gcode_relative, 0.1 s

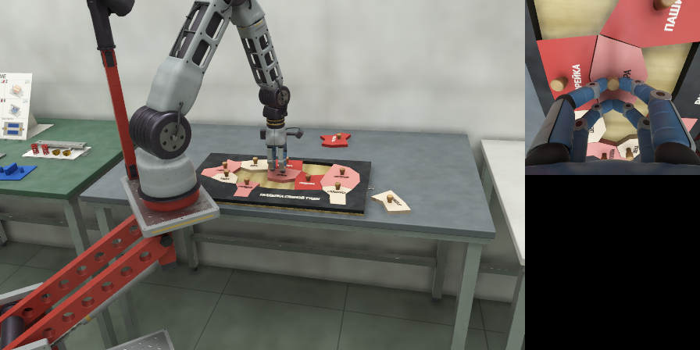R 663 126 41, -1 0 -100, -57 -82 1, 11, tips 19 -12 146, 18 15 146, -18 5 145, -18 -5 145. Base. Camera 54 -1172 739, 35 82 -45, 91 -42 -6

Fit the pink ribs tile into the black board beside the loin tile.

G91 G1 X-0.4 Y-0.2 Z-0.8 A0.0 B0.0 C0.0 S0.0
